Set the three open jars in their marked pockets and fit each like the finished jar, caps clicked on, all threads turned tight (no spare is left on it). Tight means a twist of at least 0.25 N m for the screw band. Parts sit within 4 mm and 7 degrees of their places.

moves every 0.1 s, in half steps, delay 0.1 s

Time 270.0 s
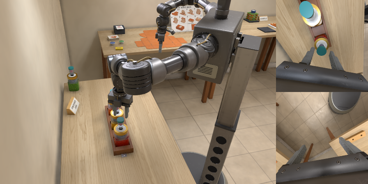C534 R548686669500600500485500401110e599593690 L483688479500600500595500469064e497600426

L544492604500500500539e437468596
L544500606
L546502606
L546500604
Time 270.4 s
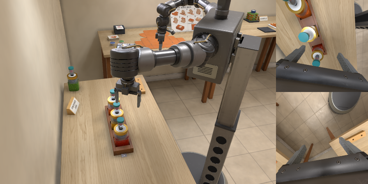C534 R547687669500600500485500401110e599593690 L492686500499600499595500469110e485595447

L548500604
L546500604e465486637
L546500604e475486639
L546500608e485488644
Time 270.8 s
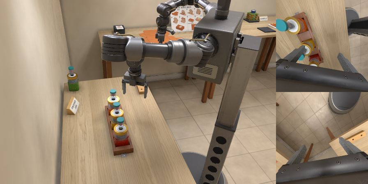C534 R547686669500600500485500401110e599593690 L501686520500600500595500469110e477592474

L545500602
L539500585
L530500565
L517500535
